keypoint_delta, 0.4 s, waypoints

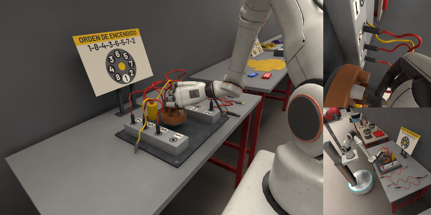R 22 376 846, -49 42 76, -87 -13 -48, 1, tips 22 50 154, 26 81 157, 9 64 89, -14 62 79, -31 60 72. Base. Camera 1328, -3 43 90, 100 7 0

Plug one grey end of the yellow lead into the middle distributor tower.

R499512500496500497504501502t506528485i506472482m500500499r500500500l501500500 B500500500
